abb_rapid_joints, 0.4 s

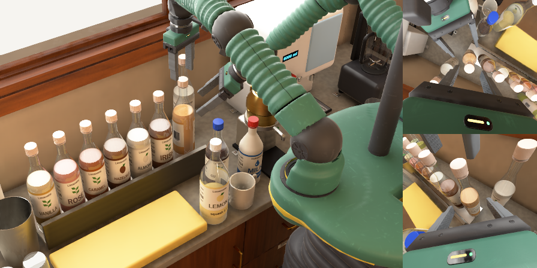R joints 8 61 36 95 -15 -3 -35, 613 95 245, 43 55 -72, 79 -62 0, 92. L joints 5 59 26 47 -23 77 -149, 650 143 360, 0 0 -100, -28 96 0, 60. Torso joints 905. Base. Camera -504 919 1293, 61 -45 -65, -59 -81 1
T_ROB_R: MoveAbsJ [7.6,60.9,36.2,95.4,-14.7,-3.3,-34.5], vmax, fine, tool0;
T_ROB_R: g_MoveTo 92.0;
T_ROB_L: MoveAbsJ [4.9,58.8,25.9,47.5,-22.7,77.4,-149.1], vmax, fine, tool0;
T_ROB_L: g_MoveTo 60.1;
Set_torso [905.1];
Set_base [0.0,0.0,0.0];

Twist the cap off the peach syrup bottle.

T_ROB_R: MoveAbsJ [3.4,67.3,34.7,86.7,-14.9,-1.4,-34.6], vmax, fine, tool0;
T_ROB_L: MoveAbsJ [4.7,59.6,25.8,47.6,-22.8,76.6,-148.9], vmax, fine, tool0;
Set_base [0.0,-0.2,0.0];
